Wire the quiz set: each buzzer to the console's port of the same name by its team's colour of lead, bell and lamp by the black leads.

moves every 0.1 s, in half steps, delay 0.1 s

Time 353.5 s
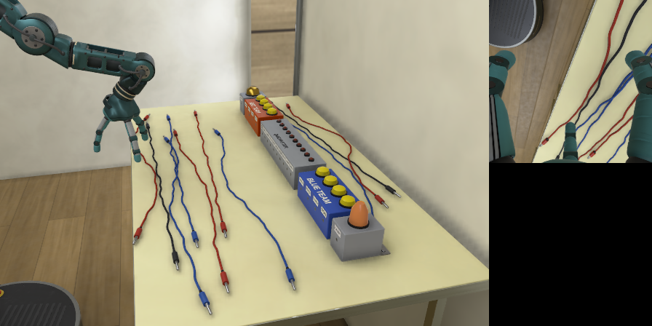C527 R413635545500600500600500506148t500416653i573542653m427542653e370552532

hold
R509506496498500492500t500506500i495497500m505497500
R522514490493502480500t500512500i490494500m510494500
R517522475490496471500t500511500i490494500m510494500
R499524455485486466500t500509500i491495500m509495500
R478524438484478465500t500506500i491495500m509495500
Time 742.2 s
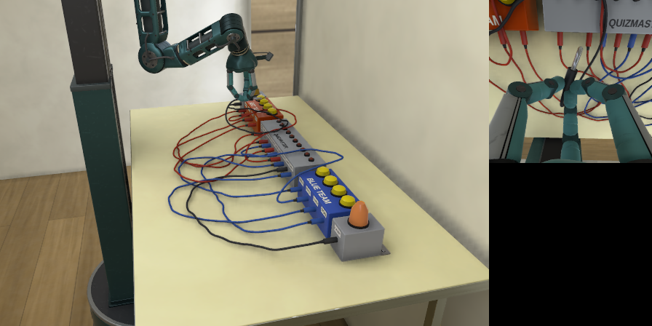C527 R495620594505600502480503402005t500483652i507504649m494503649e428581595

R494616494498468503500
R510602487498474503500
R518584485498480503500
R521562484497486501500
R517544487497490501500
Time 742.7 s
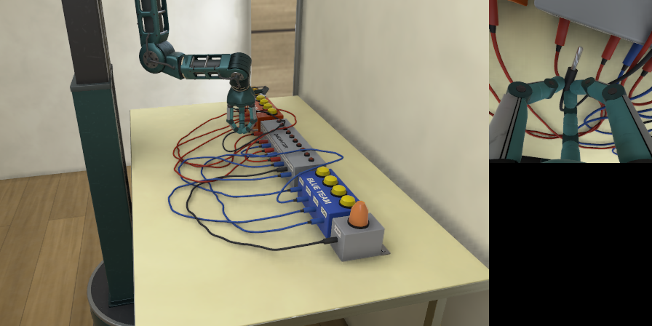C527 R497645591502600501501500400005t500483652i507504649m494503649e433581593

R509524493
hold
hold
hold
R509500501
R518500501503502499500
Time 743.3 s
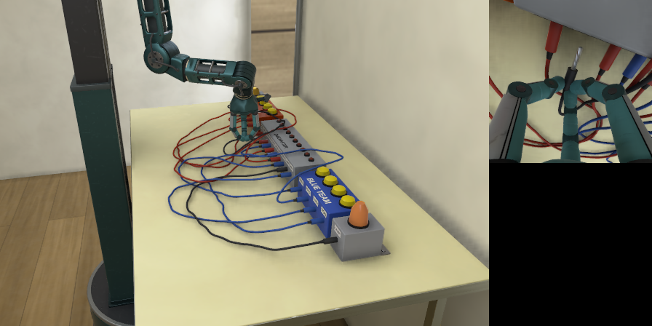C527 R498648590502600500503500400005t500483652i507504649m494503649e436581592

R520500502
R517498503
R516498505
R514500504
R511500502
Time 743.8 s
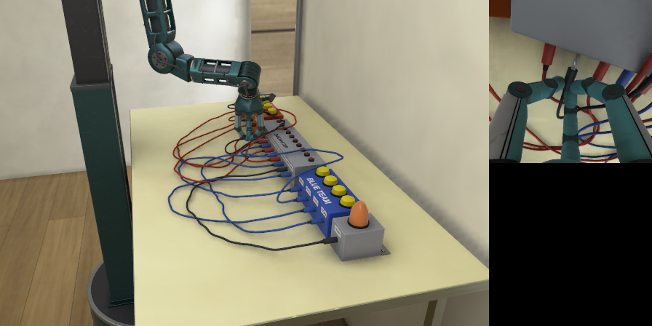C527 R502648591502600501502501400005t500483652i507504649m494503649e440581591

hold
hold
hold
R503500502502500489500
R510500503504500477500
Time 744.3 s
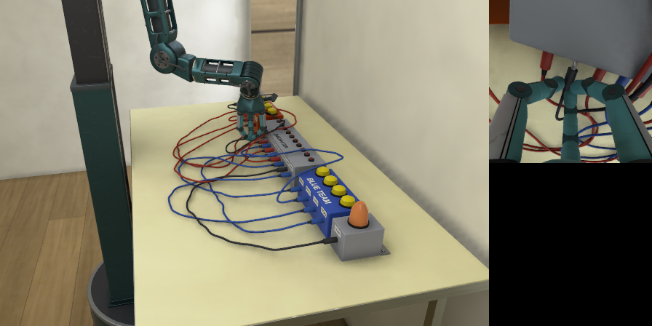C527 R504648591502600501502501400005t500483652i507504649m494503649e439581591

R512498503507500472500
R518496501507500469500
R524494503506500471500
R527494502505500475500
R531490502505500480500
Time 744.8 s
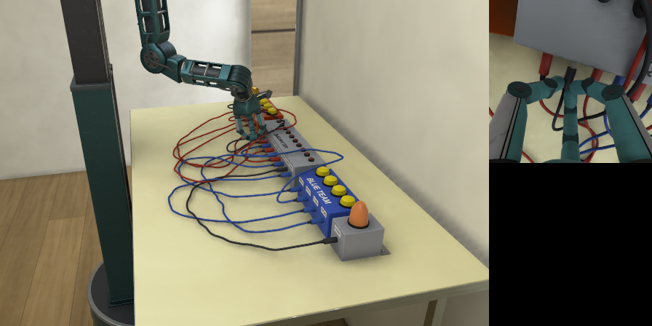C527 R506648592524597506502505400004t500482652i506504649m495503649e432581594

R538486502503500483500
R543486502501498487500
R547486503
R542486504500500496500
R536488503499500497500
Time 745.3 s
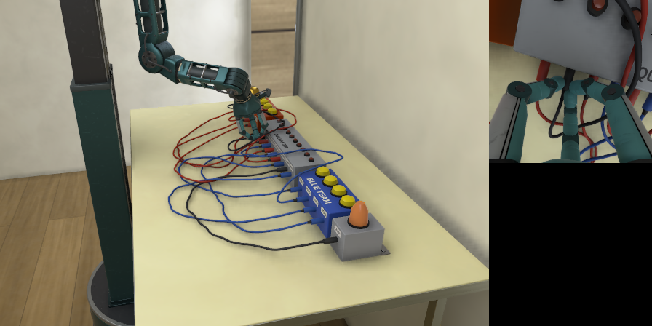C527 R509648592529596508503507400005t500482652i506504649m494503650e433581593

R535490504499500497500
R532492505
R525496505
R519496504
R511498504
